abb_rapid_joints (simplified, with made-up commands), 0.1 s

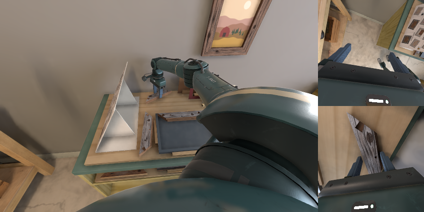R joints 78 45 -93 33 95 -77 -93, 558 -518 39, 0 0 -100, 98 -18 0, 53. L joints 112 35 -79 59 97 -99 -6, 596 253 416, 29 -19 -94, -56 -83 -1, 110. Torso joints 447. Base. Head -45 42. Camera 88 -59 522, 52 -53 -67, -71 -71 0
T_ROB_R: MoveAbsJ [78.3,45.4,-93.1,33.2,95.4,-76.8,-92.6], v10, fine, tool0;
T_ROB_R: g_MoveTo 52.6;
T_ROB_L: MoveAbsJ [112.0,35.2,-79.5,59.1,96.5,-99.1,-6.4], v10, fine, tool0;
T_ROB_L: g_MoveTo 110.0;
Set_torso [447.1];
Set_base [0.0,0.0,0.0];
Set_head [-45.1,42.1];

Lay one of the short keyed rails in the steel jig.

T_ROB_R: g_MoveTo 31.6;
Set_base [-0.2,-0.1,0.0];
Set_head [-44.9,42.1];
